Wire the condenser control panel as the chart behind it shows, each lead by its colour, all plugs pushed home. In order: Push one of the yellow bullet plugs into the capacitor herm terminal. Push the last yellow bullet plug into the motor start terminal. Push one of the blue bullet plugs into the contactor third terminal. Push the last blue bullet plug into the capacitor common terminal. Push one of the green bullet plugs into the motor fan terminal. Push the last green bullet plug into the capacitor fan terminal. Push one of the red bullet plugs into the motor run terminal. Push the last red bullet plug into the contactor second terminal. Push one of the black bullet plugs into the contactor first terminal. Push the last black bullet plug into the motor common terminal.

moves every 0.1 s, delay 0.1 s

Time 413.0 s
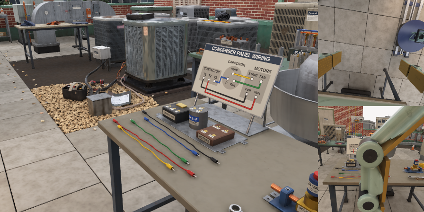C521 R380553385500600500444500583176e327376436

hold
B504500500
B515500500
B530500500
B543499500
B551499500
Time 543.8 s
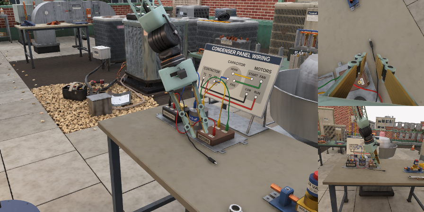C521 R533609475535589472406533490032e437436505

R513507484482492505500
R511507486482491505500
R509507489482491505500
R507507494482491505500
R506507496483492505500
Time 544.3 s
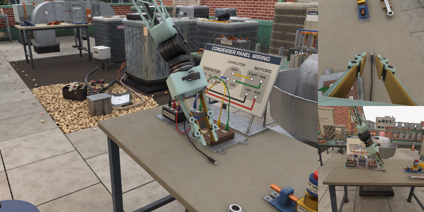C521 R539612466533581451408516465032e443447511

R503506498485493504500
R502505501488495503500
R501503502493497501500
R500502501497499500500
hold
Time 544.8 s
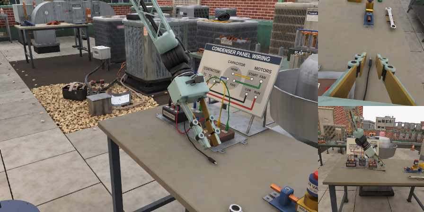C521 R541614465533571438412500453032e447456518

hold
hold
hold
R500513500500500500494
R499525500
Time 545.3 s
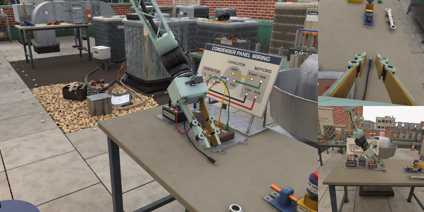C521 R541615465533571438412500453032e447457518

R500527500
R500519501
R500510501500499500500
R499507500
hold
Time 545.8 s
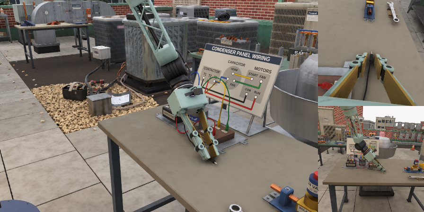C521 R541626465533571437412500453026e450465518

hold
hold
R500502500500500500490
R500502500500500500490
R500502500500500500490
R500501500500500500482
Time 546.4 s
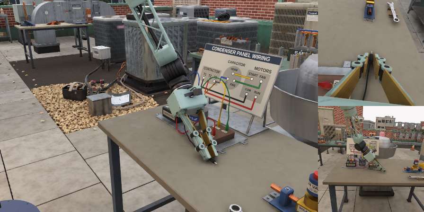C521 R541626465534570437412500453016e450466518

hold
hold
hold
hold
R500486501503501498500
R501471503507503496500
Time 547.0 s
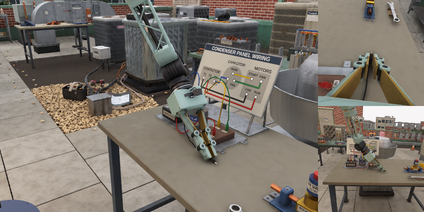C521 R541626465534570437412500453010e450466518

R501464506511505494500
R502467508514506493500
R502470510515507492500
R503471512516507492500
R503476513516507492500
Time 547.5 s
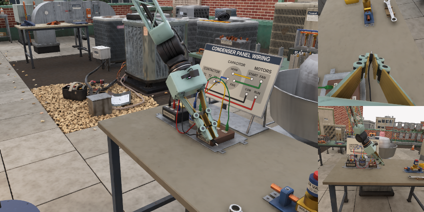C521 R542608469539577449409523465010e443447515

R503478514516507493500
R503479516517506493500
R504480516517506493500
R503483516517507493500
R503484518517507494500
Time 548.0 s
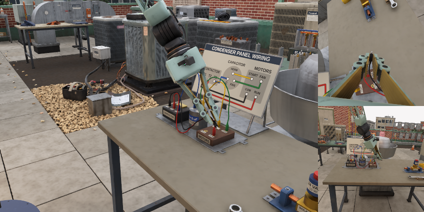C521 R544596478545583467411543487010e436432511

R503486519517506494500
R504487518517506495500
R503490518517506495500
R502492518518506496500
R502494518518507496500
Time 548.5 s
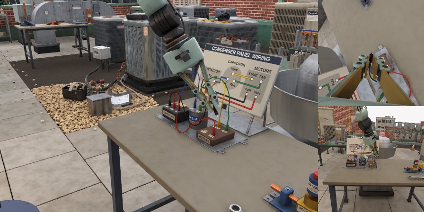C521 R545590488551585486416552513010e431425507

R501497517518507496500
R503499516518507497500
R498503515518506498500
R499503514518507499500
R501505512518507499500
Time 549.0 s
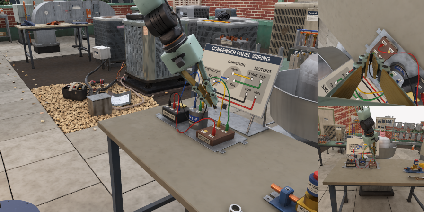C521 R546588497555583505423549541010e429423503

R497510510517507500500
R498511508517507500500
R497514506518507500500
R495517504518507501500
R494519501517508501500
